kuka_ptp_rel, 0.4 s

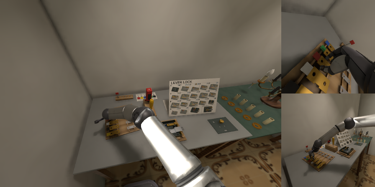R joints 90 -16 41 51 80 37 -98, 592 146 849, 0 0 -100, 99 12 0, 14, tips 12 21 105, 13 58 105, 5 36 62, -8 34 55. Torso joints 830. Base. Camera 133 -15 1509, 72 -13 -68, -17 -98 0

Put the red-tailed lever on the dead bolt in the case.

PTP_REL {A1 -0.19, A2 -0.20, A3 -0.04, A4 -0.21, A5 -0.05, A6 0.04, A7 0.08}
GRIP(13.8)
